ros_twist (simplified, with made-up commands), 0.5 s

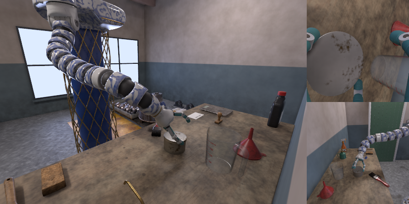R 926 20 92, 28 67 -69, 93 0 37, 118, tips 0 -70 147, 53 31 148, -60 36 147. Camera 1288 -484 419, -70 65 -29, 68 73 1

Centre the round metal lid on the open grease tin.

twist: {linear: {x: -0.010, y: -0.026, z: -0.012}, angular: {x: 0.00, y: 0.00, z: 0.00}}
gripper: {position: 0.121}
thumb: {thumb_x: 0.000, thumb_y: -0.016, thumb_z: -0.002}
index: {index_x: 0.005, index_y: 0.003, index_z: 0.000}
middle: {middle_x: -0.014, middle_y: 0.016, middle_z: -0.003}
